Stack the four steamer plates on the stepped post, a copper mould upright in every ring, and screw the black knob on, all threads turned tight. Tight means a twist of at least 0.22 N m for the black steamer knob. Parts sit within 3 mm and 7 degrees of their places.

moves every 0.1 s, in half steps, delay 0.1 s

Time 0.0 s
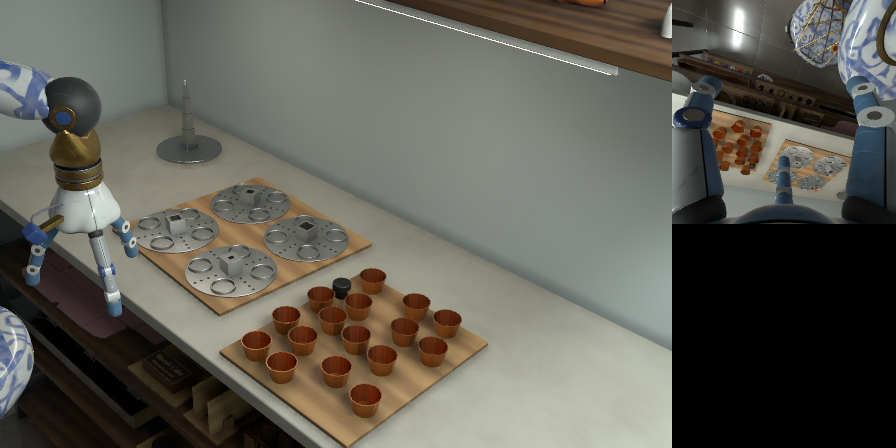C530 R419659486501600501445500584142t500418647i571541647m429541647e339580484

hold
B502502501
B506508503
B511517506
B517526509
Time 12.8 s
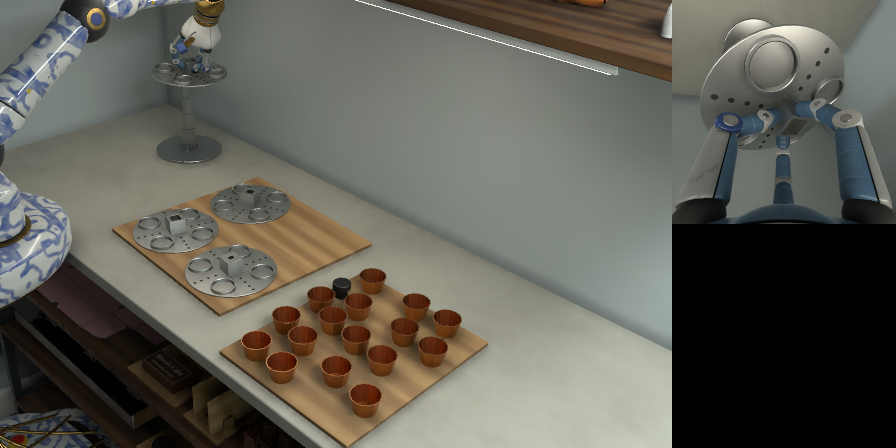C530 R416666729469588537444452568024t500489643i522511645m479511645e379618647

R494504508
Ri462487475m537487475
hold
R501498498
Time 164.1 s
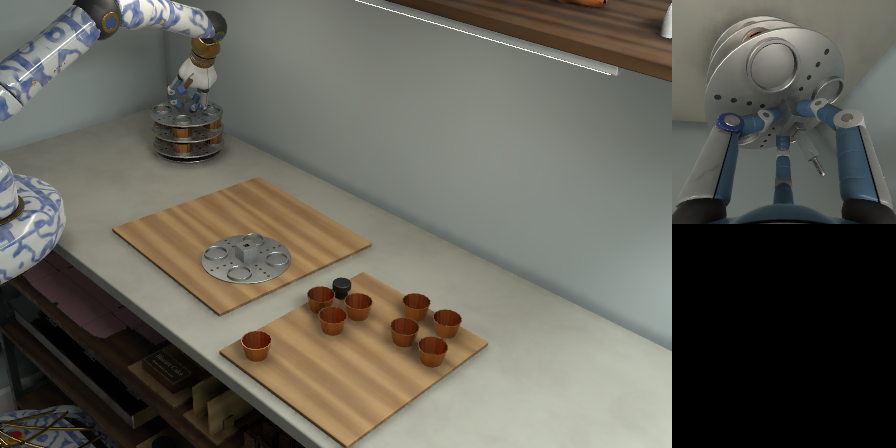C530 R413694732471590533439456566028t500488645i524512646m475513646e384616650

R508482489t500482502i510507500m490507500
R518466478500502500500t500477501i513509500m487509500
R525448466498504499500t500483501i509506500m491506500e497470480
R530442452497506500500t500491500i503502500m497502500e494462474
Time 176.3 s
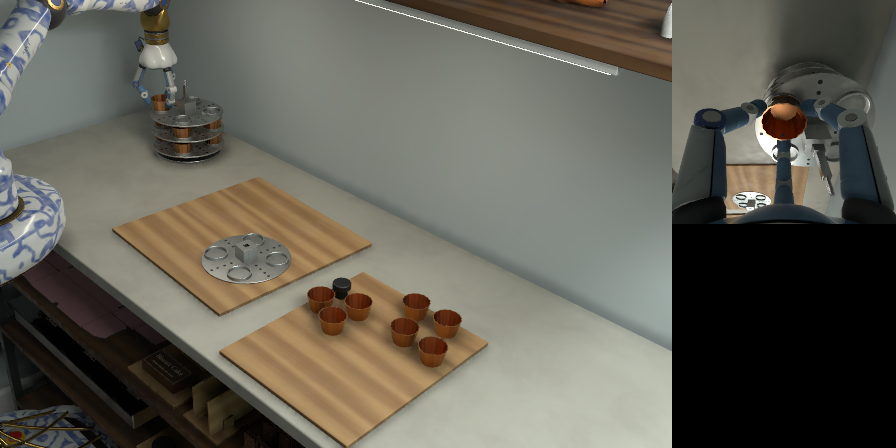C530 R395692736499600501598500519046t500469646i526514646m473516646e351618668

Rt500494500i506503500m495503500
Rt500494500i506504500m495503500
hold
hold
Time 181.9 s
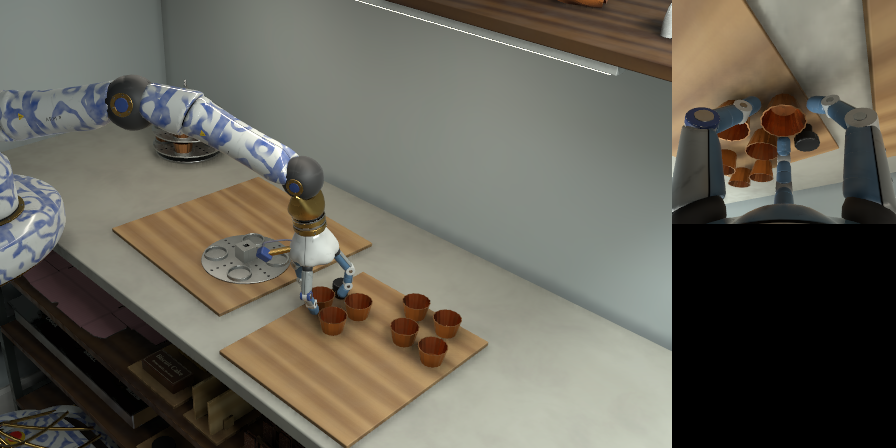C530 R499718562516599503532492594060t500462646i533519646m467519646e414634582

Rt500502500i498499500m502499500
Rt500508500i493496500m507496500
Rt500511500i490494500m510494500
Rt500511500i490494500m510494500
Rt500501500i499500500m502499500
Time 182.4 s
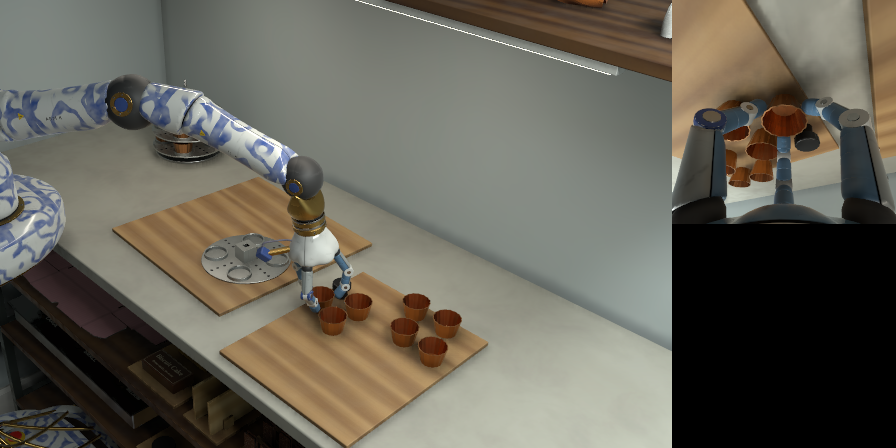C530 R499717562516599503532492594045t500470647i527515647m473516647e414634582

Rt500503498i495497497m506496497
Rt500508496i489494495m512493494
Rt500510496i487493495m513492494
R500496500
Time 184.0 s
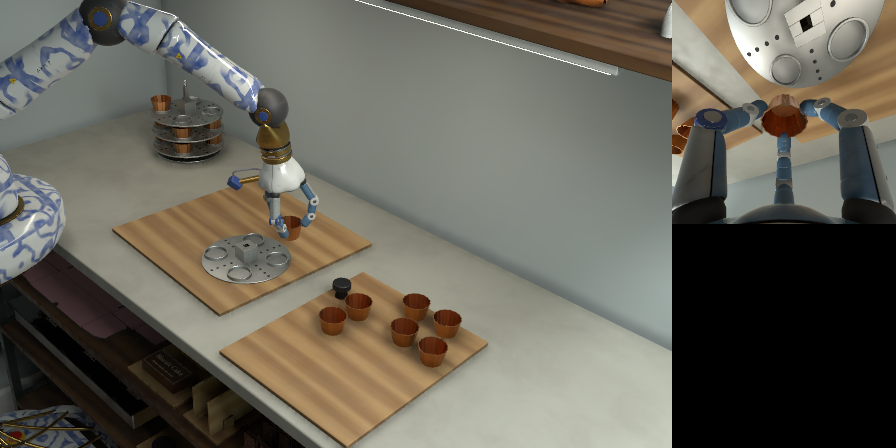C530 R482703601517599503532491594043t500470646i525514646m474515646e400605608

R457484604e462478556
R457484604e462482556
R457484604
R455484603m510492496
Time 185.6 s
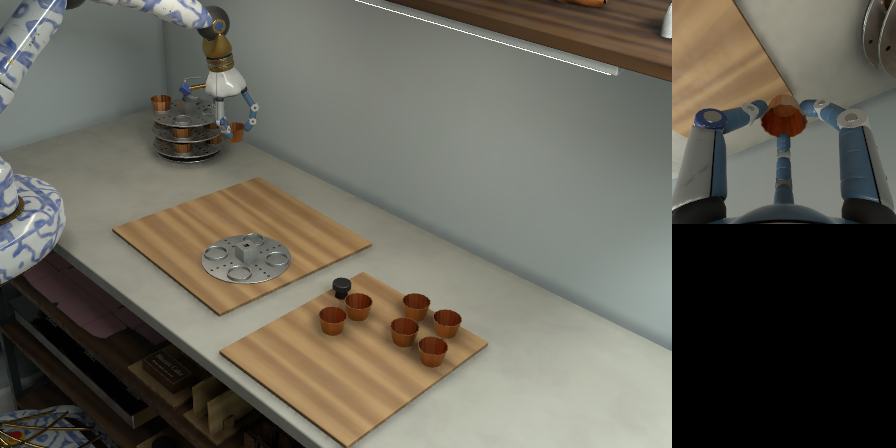C530 R445689691516599503532492595043t500470646i525514646m474514646e371600646

R457484604e485536541
R455484603
R455486603
R458486603
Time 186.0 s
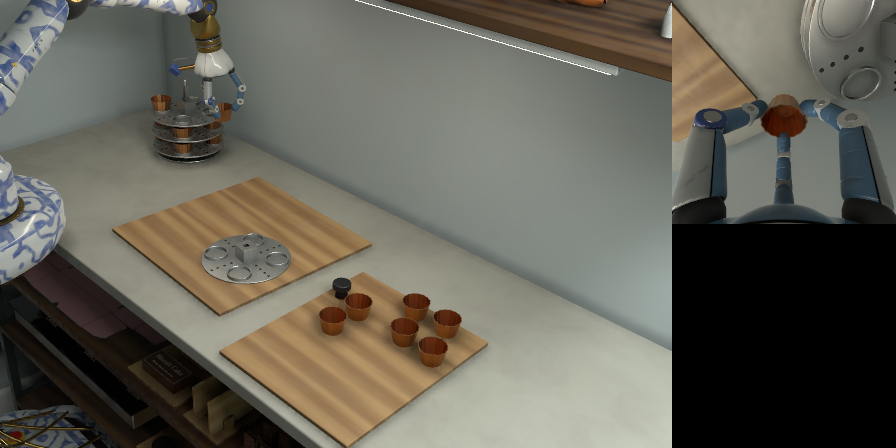C530 R435686713516599503532492595043t500470646i525514646m474514646e368608655

R459490601
R463496592
R475514561
R490528527
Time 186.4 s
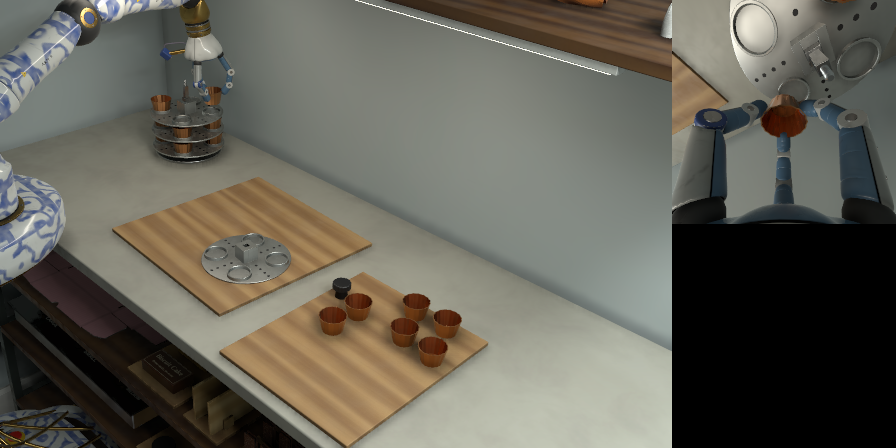C530 R427685733516599503531492595043t500470646i525514646m474514646e370624664

R499522509
hold
hold
R501498498
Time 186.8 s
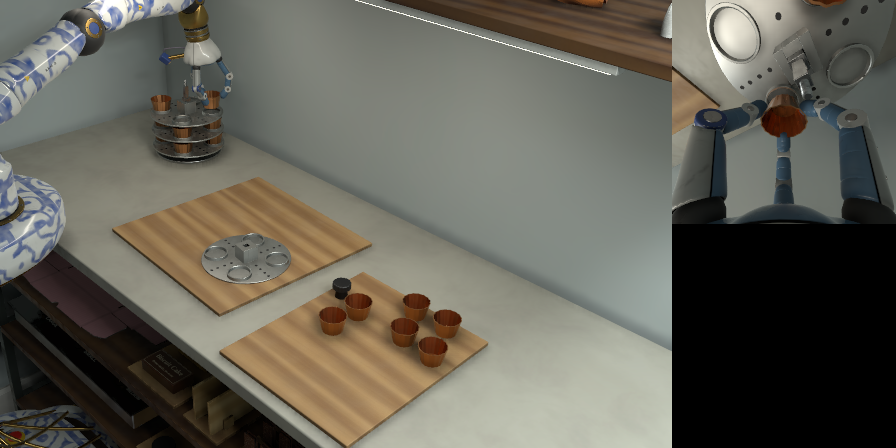C530 R426688735515599503532492595043t500470646i525514646m474514646e371630666

R501500498
R501508498500500503500
R501516498499500504500
R503520500498500503500
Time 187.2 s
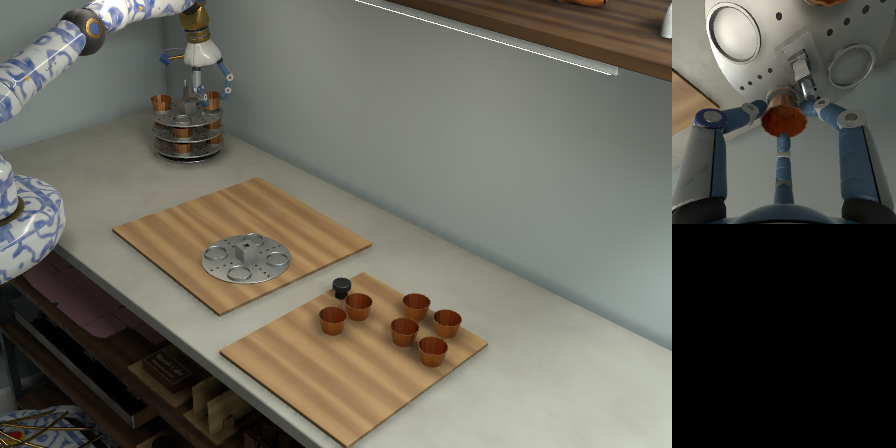C530 R426689735515599504532492595043t500470646i525514646m474514646e371630665

R500520500i490493496
R500512500
hold
hold
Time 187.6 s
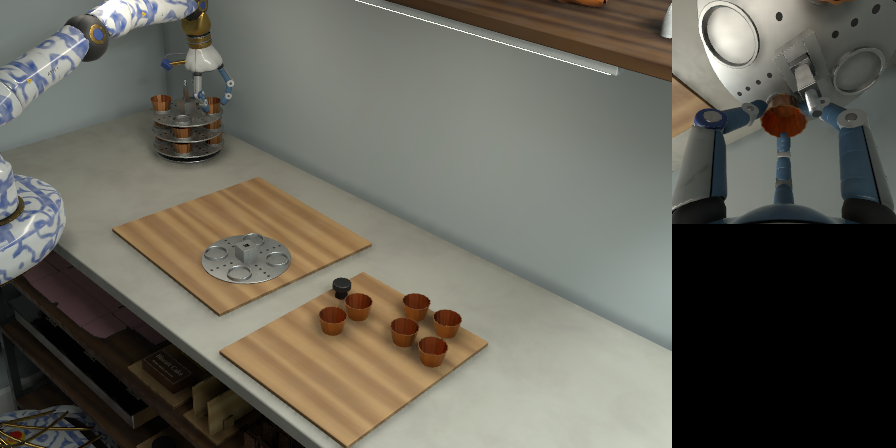C530 R426693735513599503532493595043t500470646i526514646m474514646e372633666

Rt500507498i492495497m508494497
Rt500502499i497498499m503498499
Rt500499500i501500500m499500500
Rt500499500i501501500m499501500
Rt500499500i502501500m499501500
Rt500498500i502501500m498501500
Rt500494500i505503500m495503500
Ri505504500m495503500
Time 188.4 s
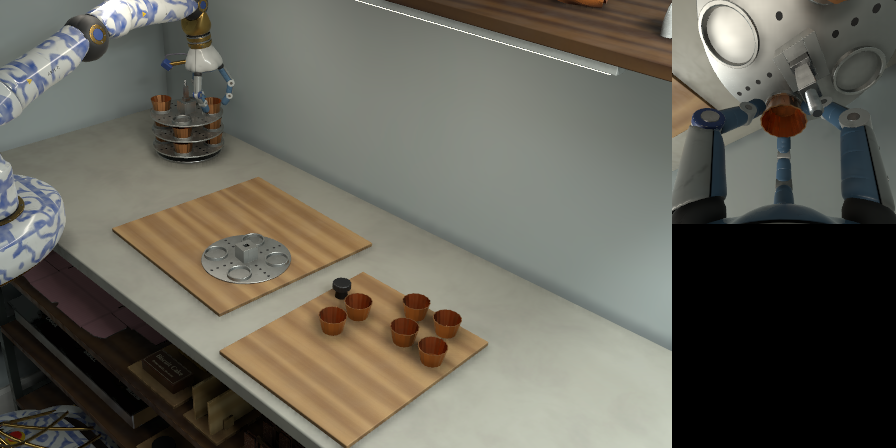C530 R427693735513599503532493595048t500467646i528515646m472516646e372633666

hold
hold
R501496498t500499500
R501476496
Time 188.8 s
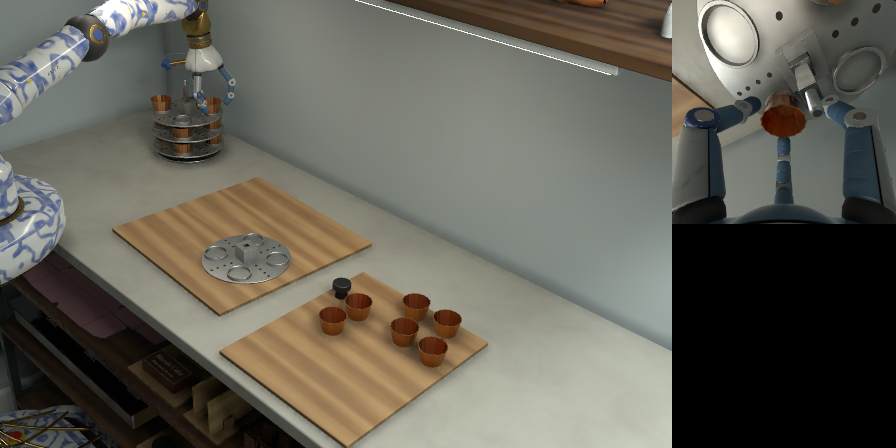C530 R427693735513599503532493595059t500462646i533518646m467519646e372633666

R501456488
R504452464500502500500
R507460436500506500500
R509462415502506501500
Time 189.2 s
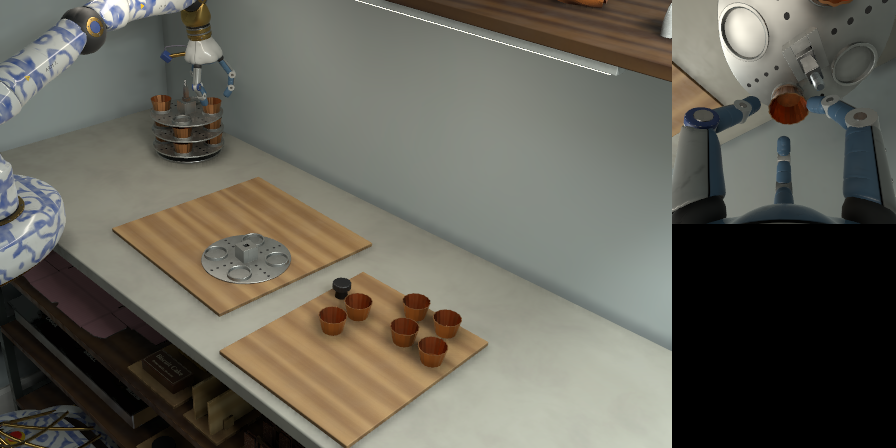C530 R427687733514599503532493595060t500462646i533519646m467519646e371626664

R513460401502508501500i501501501
R517464391500508500500
R524472389500508500500e479426448
R532484390500508500500
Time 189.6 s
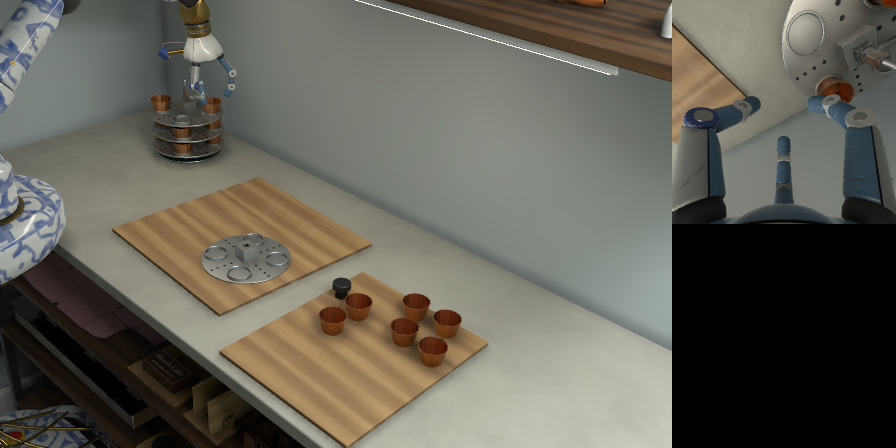C530 R429679715513599504536491593061t500461646i533519647m467519646e364603653

R543500396500510500500
R549514398500510500500
R553522400500508500500
R555524399500508500500
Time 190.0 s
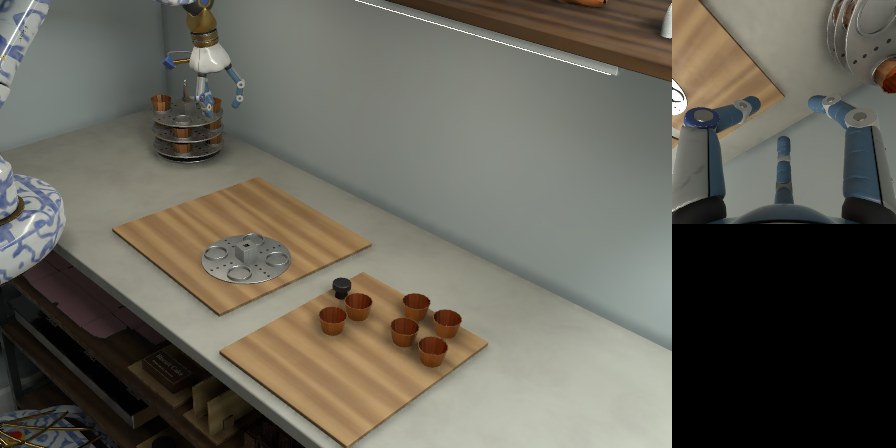C530 R438678690514599504543490590061t500461646i534520647m467519646e364594644

R556524402500508500500
R556526402502508501500
R555526404502508501500
R557526401500508500500
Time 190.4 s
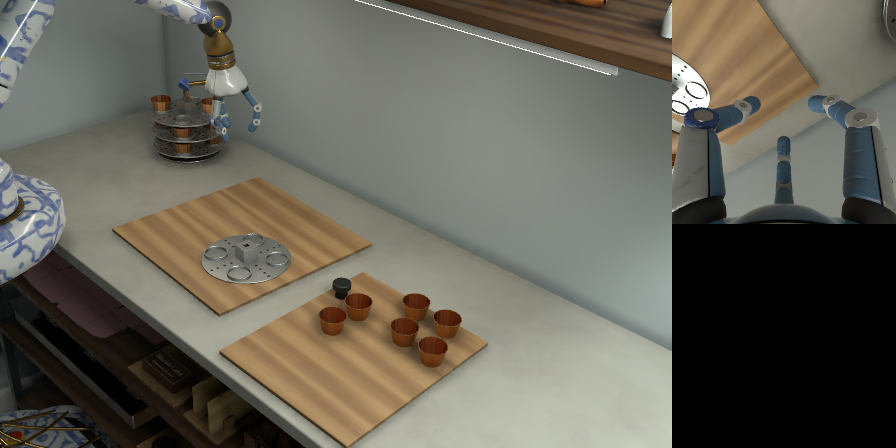C530 R449683669514599505548489587061t500461646i534520647m467519646e371592637

R557526401501508498500e538510475
R557526401501508498500
R554524401501508498500
R555526399502510501500
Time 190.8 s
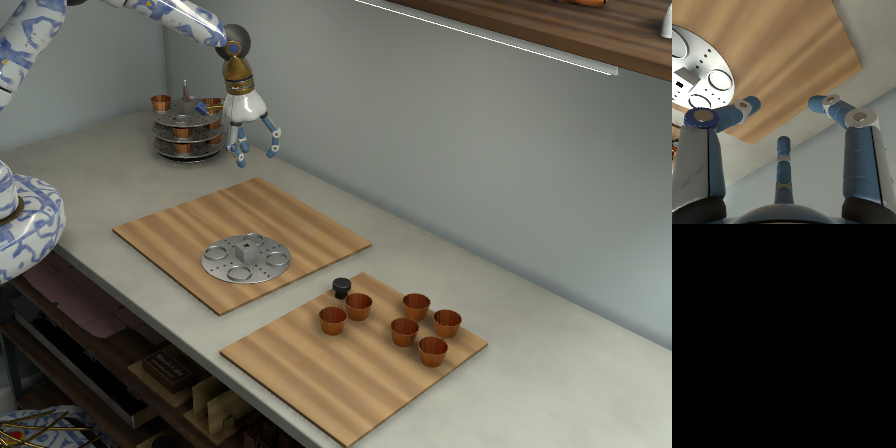C530 R461689649514599505552488584061t500461646i534520647m467519646e379594631

R556524402503508500500
R556526402501508498500
R555524404501508498500
R554526401501508498500
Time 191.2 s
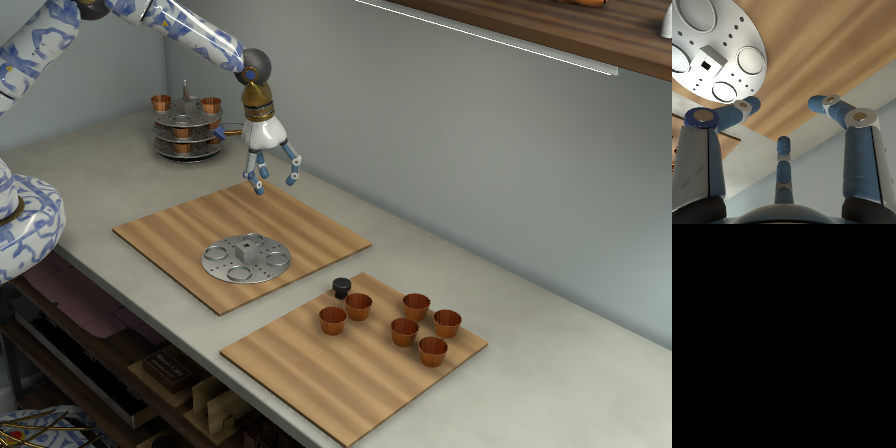C530 R473694628515599505557487581061t500461646i534520647m467519646e390599623

R554526401501508498500
R555526404501508498500
R554524405501508498500e547550455
R547522418503508500500
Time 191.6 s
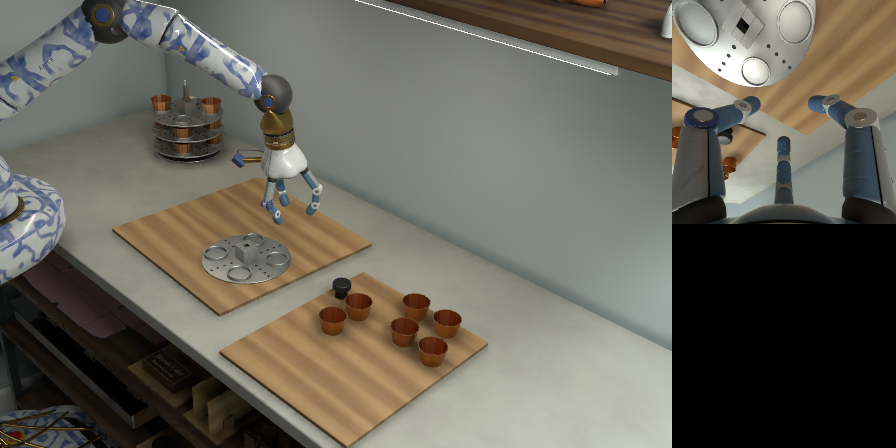C530 R483699610515599505561487578061t500461646i534520647m467519646e400607613

R533518440
R519510467
R508504486
R502500497
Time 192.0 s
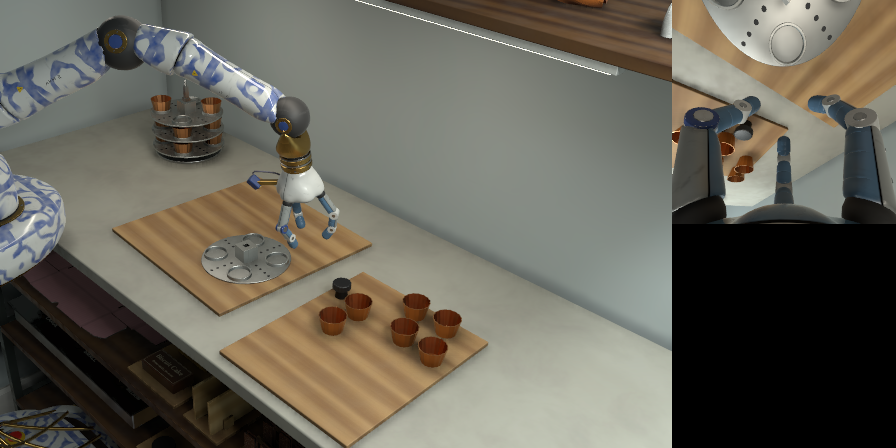C530 R492703595515599506565486575061t500461646i534520647m467519646e407615605

R500500500498502499500
hold
hold
B500499500
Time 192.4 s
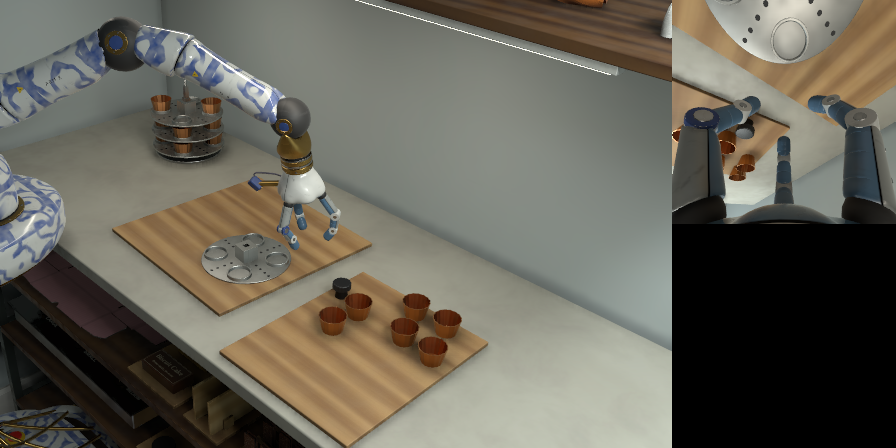C530 R492704594515599505565486575061t500461646i534520647m467519646e407615605

B500493500
B500483500
B499473500
R502502497 B499466500
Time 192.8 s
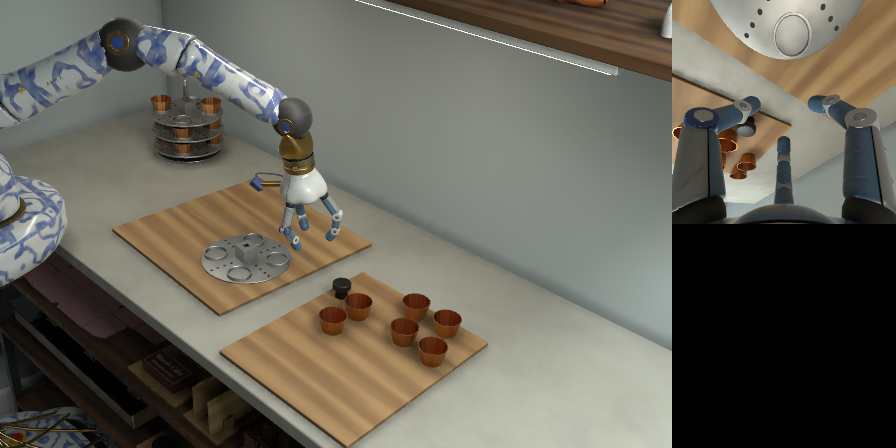C530 R494703592516599505565486575061t500461646i534520647m467519646e409615603

B499459501
B499454501
B499449500
B499449500
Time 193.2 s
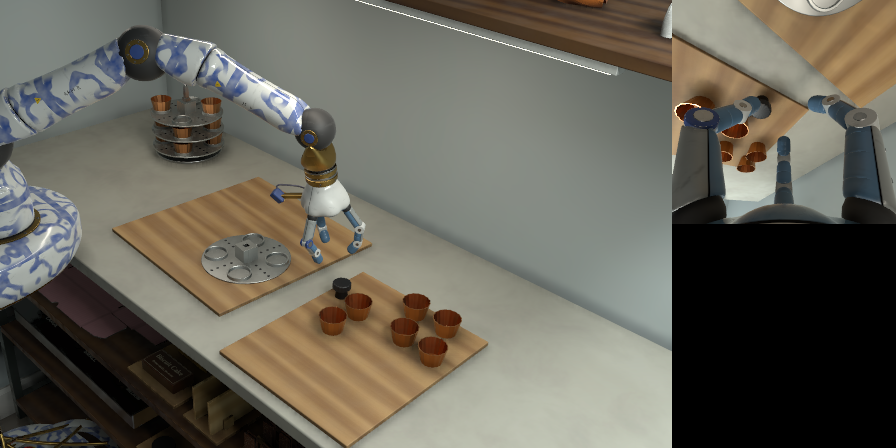C530 R504703582516599505565486575061t500461646i534520647m467519646e420615591

B499449500
B499452500
B499455500
B500463500
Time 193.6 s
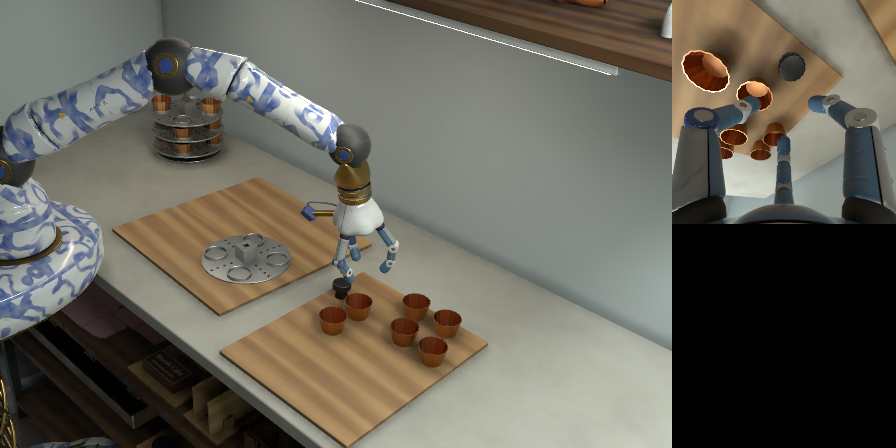C530 R520704565515599505565486575061t500461646i534520647m467519646e435615576

B500471500
B500479500
B499488501
hold
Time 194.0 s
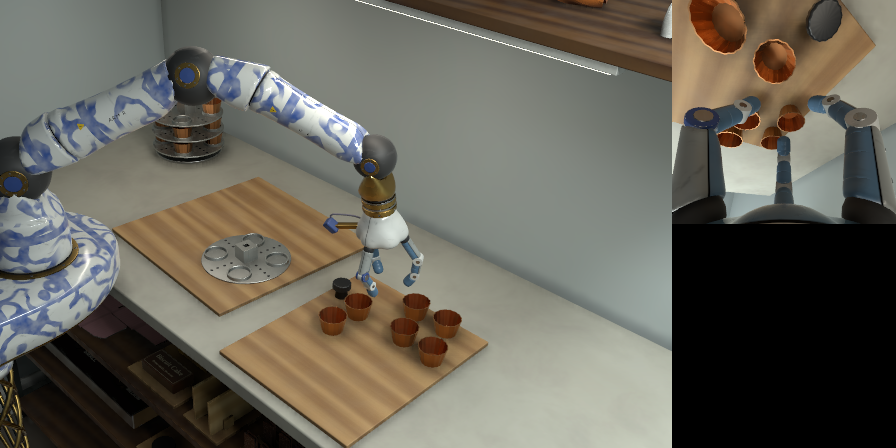C530 R529704556515599505565486575061t500461646i534520647m467519646e444615567

hold
hold
hold
hold
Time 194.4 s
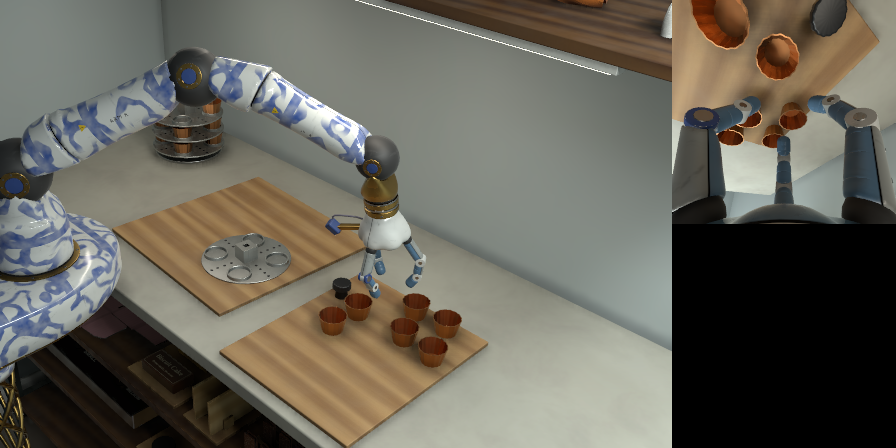C530 R530704555515599505565486575061t500461646i534520647m467519646e444615566

R500498497
R507498483
R516500465
R526512440
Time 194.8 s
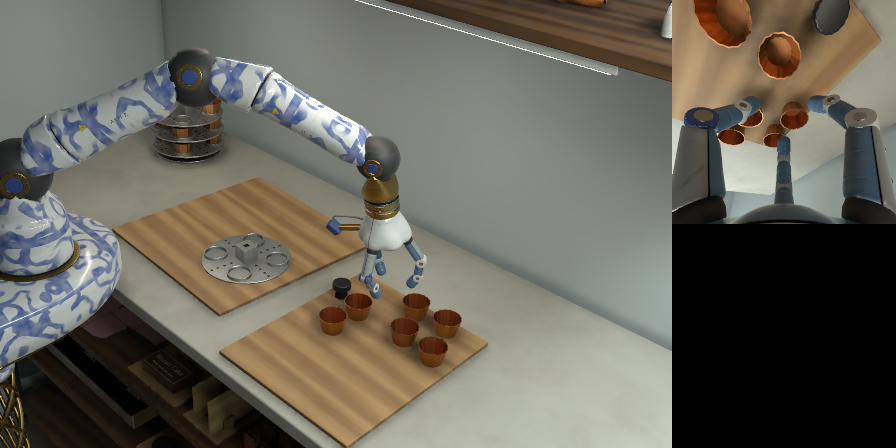C530 R530703555515599505565486575061t500461646i534520647m467519646e445616565

R532526425
R526532437
R515528462
R506516485501500498500
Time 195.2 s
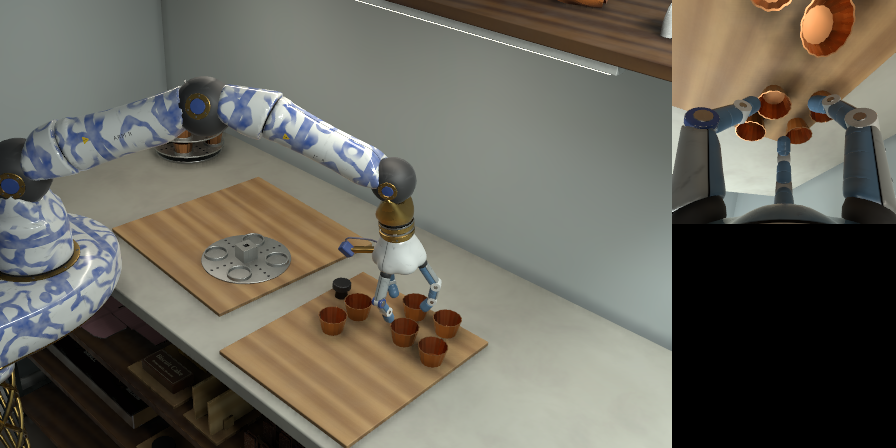C530 R535708541515599505565486575061t500461646i534520647m467519646e450625556

hold
hold
hold
hold
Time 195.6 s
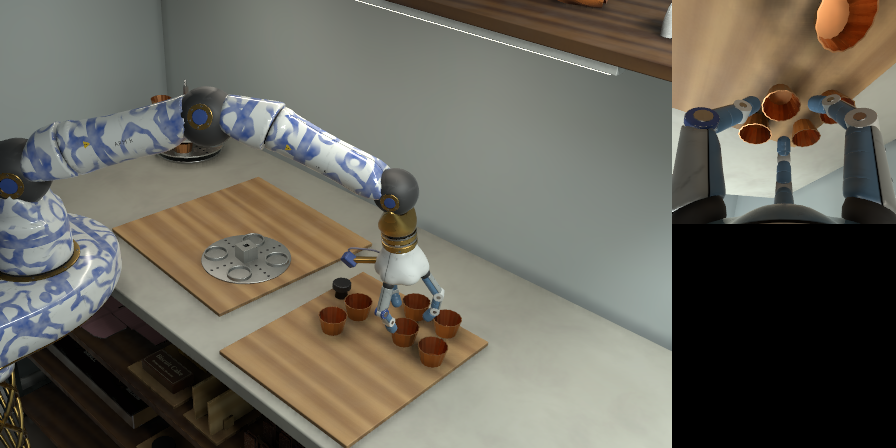C530 R536710539515599506565485575061t500461646i534520647m467519646e450627555

hold
R501498498
hold
hold
R500500500
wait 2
R500518500
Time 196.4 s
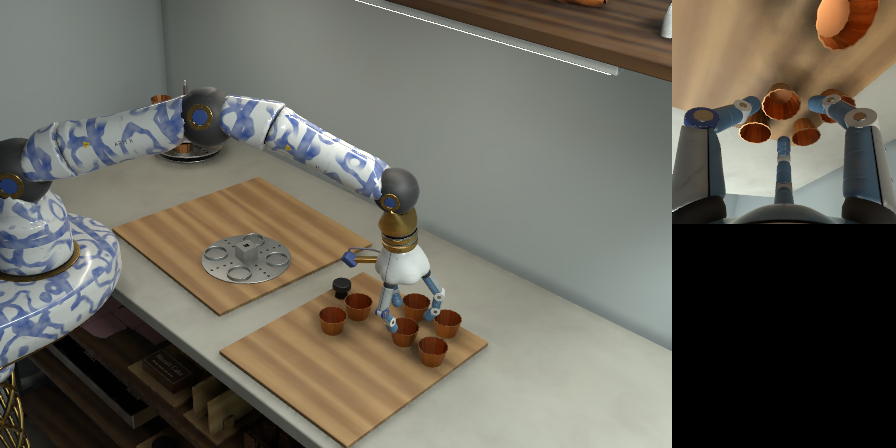C530 R536710539515599506565485575061t500461646i534520647m467519646e451628554

R500534500
R498540499
R498532499
R500518500
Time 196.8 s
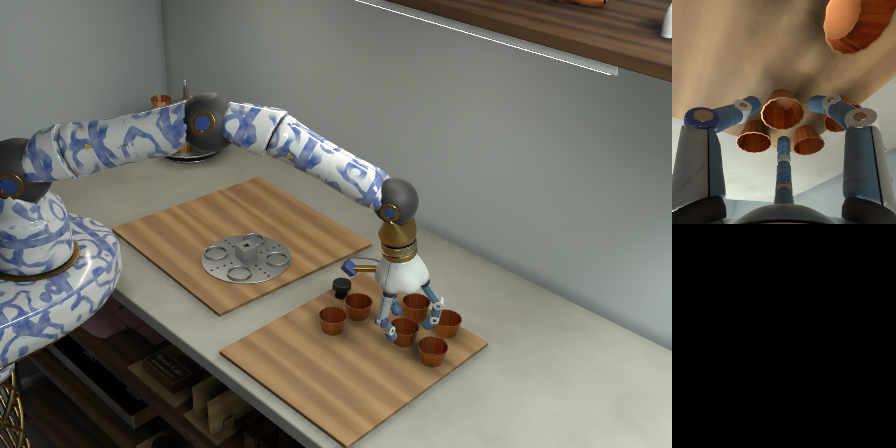C530 R536715539515599506565486575061t500461646i534520647m467519646e451630554

hold
hold
hold
Rt500505501i495497500m504498501
Rt500510501i490494500m509495501
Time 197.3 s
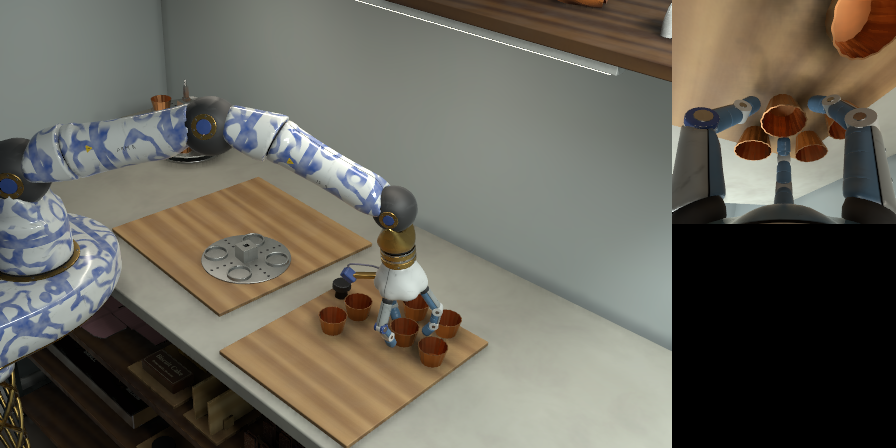C530 R536718539515599506565485575061t500461646i534520647m467519646e452631554

Rt500512500i489494499m510494500
Rt500506500i495497500m505497500
Rt500504498i495497498m505497498
Rt500508496i490494495m511494495
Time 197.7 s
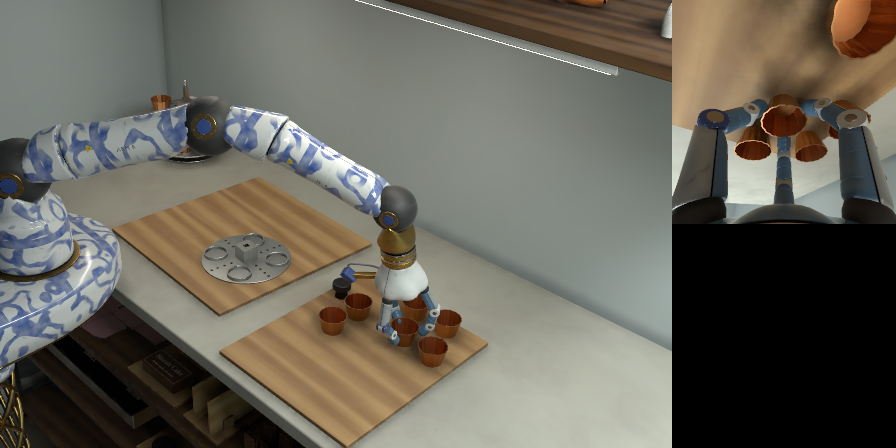C530 R536718539515599506565485575045t500470647i526515647m473515647e452631554

Rt500511496i486492494m515491494
Rt500511496m513492494
R498488499
R498464499
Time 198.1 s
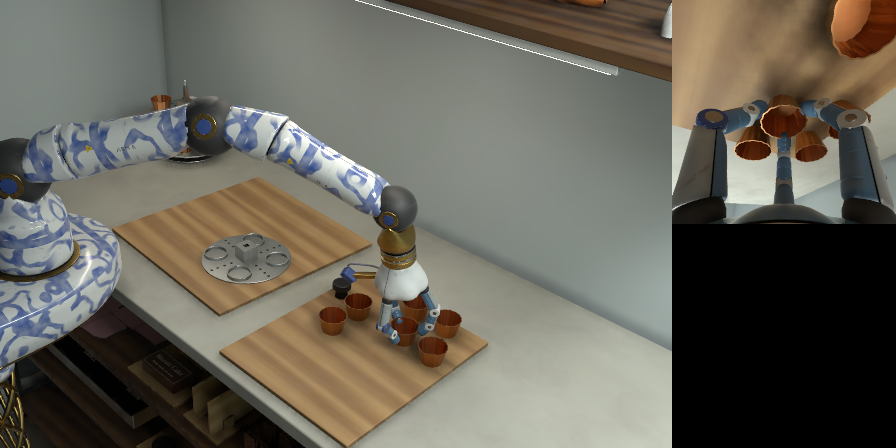C530 R537718539515599506565485575042t500471646i525514646m475515646e452631554

R492442511i488493495
R479426532500498500500
R460434555499494502500
R445458576499490502500
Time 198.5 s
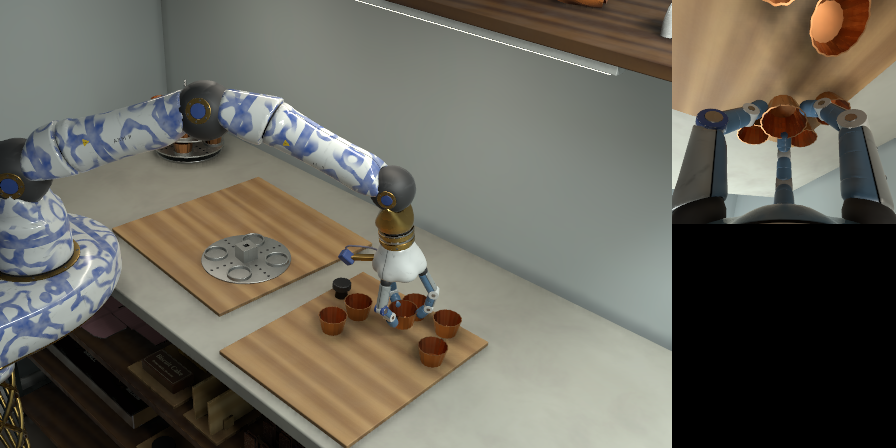C530 R535709540516599506565485575042t500471646i525514646m475515646e449623556

R437480590499488502500e454430560
R435488593502488501500e452438559
R433488592502488501500
R433490592499488502500
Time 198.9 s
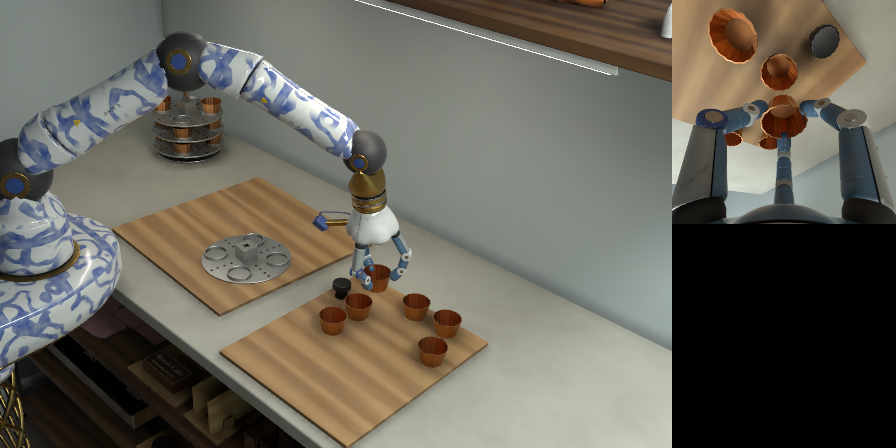C530 R522701559516599507559485580042t500471646i525514646m475515646e439607568

R435490593499488502500
R435490593500488503500
R435488593500488503500
R436488592499488502500
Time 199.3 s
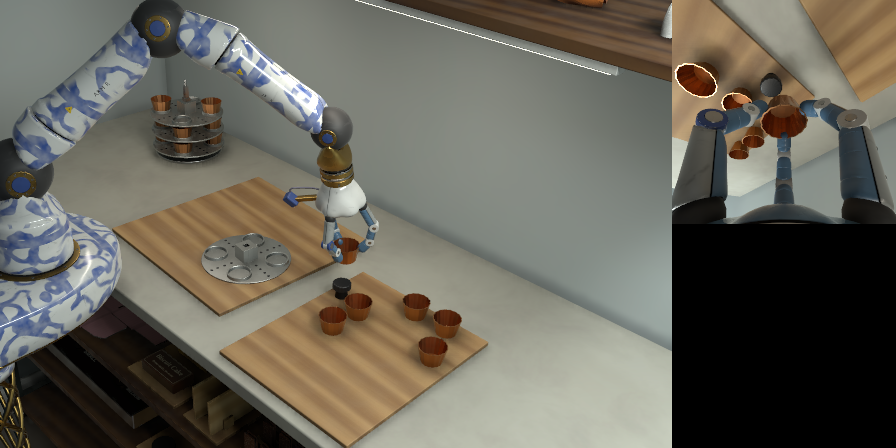C530 R509699578515599508551485584042t500471646i525514646m475515646e429597577

R436490592499488502500
R434490591500488503500
R436488592502488501500m512492495
R435488593500488500500
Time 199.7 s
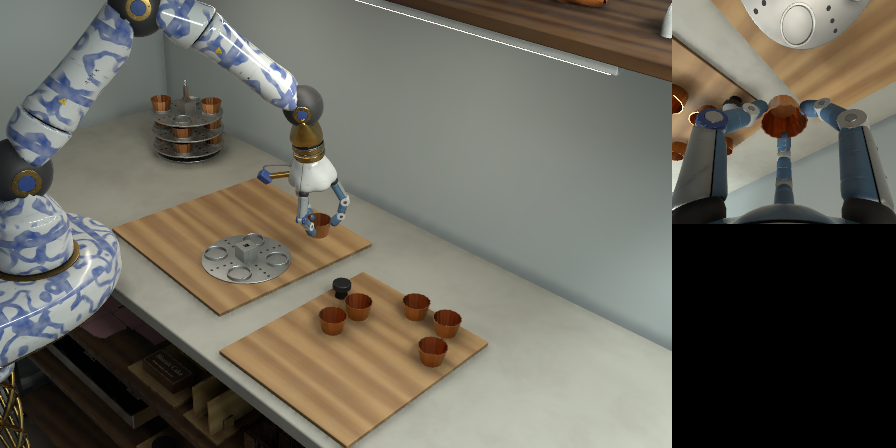C530 R495697597514599509544486589042t500471646i525514646m475515646e419591584

R436490592500488500500e454488533
R436490592500488503500
R436488592500488503500
R435488593500488500500
